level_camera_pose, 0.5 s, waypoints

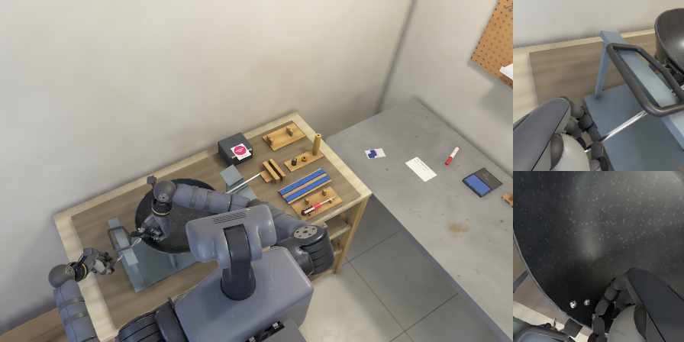R -368 1300 725, -71 49 -51, 47 86 17, 0, tips 16 35 106, 19 54 108, 7 45 63, -10 43 56, -22 41 51. L -466 1372 656, 65 76 7, 39 -25 -89, 0, tips 17 -41 105, 19 -56 107, 7 -45 63, -10 -43 56, -22 -41 51. Base. Camera 1478, 1 78 62, 100 -2 0
R408825431429549449547586517000t500500500i500500500m500500500r500500500l500500500 L383843414565576507539475411000t500500500i500500500m500500500r500500500l500500500 B500500500

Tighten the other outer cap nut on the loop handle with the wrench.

R408825431430549448562577488000t502507497i501494497r500499500l501499501 L383843415547580536555505416001t504479486i509530468r500501499l501501501
